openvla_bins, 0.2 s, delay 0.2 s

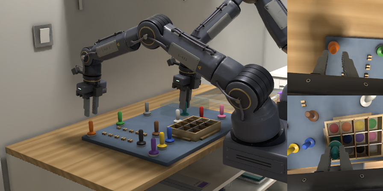R 150 35 1562, -7 93 35, 69 -21 70, 16. L -200 63 1615, -7 93 35, 68 -21 70, 28. Base. Camera 575, -4 -97 -25

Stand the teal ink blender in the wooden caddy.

129 149 134 128 128 128 23 128 142 130 128 128 128 65 128 128 128
